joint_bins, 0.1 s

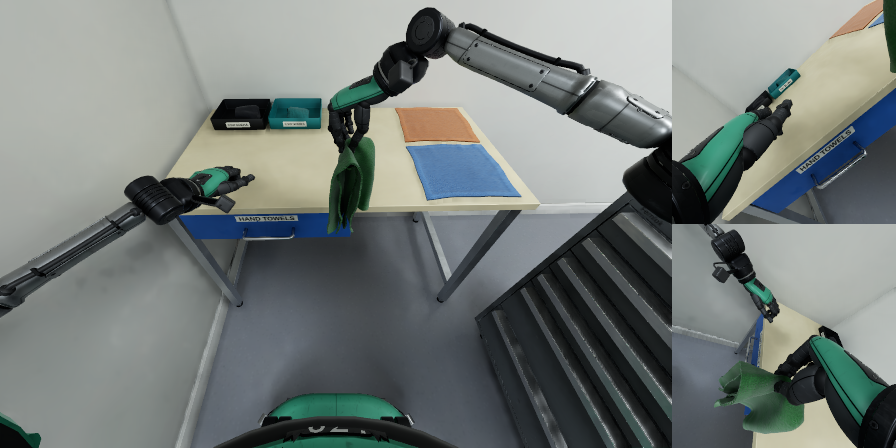R joints 94 32 -80 79 104 -61 -26, 568 -18 1055, 2 6 -100, 34 94 7, 3, tips 13 34 125, 21 51 126, 5 52 127, -12 47 122, -28 49 109. L joints 29 60 -36 111 26 -46 42, 564 262 903, 32 -2 -95, -94 12 -32, 0, tips 64 -96 79, 23 -80 105, 5 -84 111, -13 -79 106, -31 -69 91. Torso joints 276. Base. Head 0 44. Camera 121 0 1327, 65 0 -76, 0 -100 0

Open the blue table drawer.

128 128 128 128 128 128 128 1 128 128 128 128 128 128 128 128 128 128 128 128 128 128 128 113 121 133 129 100 131 144 0 128 128 128 128 128 128 128 128 128 128 128 128 128 128 128 128 128 128 128 128 128
